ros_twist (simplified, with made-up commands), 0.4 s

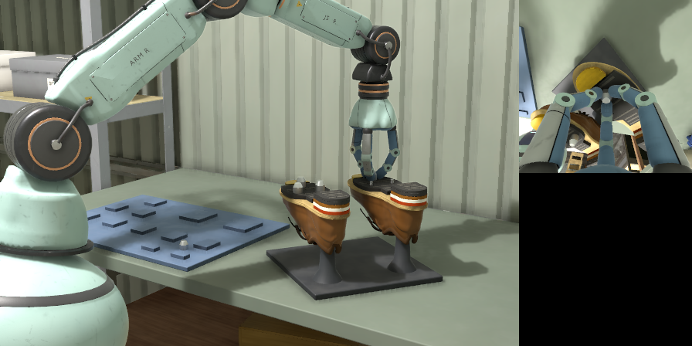R 534 -270 950, 0 0 -100, -27 -96 0, 13, tips 0 -13 146, 14 5 147, -11 9 146. Base. Camera -780 -982 1295, 78 59 -23, 60 -80 -1

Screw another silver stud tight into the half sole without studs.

twist: {linear: {x: 0.002, y: 0.000, z: -0.001}, angular: {x: 0.00, y: -0.01, z: -1.93}}
gripper: {position: 0.001}
thumb: {thumb_x: 0.000, thumb_y: 0.006, thumb_z: -0.004}
index: {index_x: -0.012, index_y: 0.004, index_z: -0.006}
middle: {middle_x: 0.002, middle_y: -0.009, middle_z: -0.005}
cmd_vel: {linear: {x: 0.000, y: 0.000}, angular: {z: 0.000}}
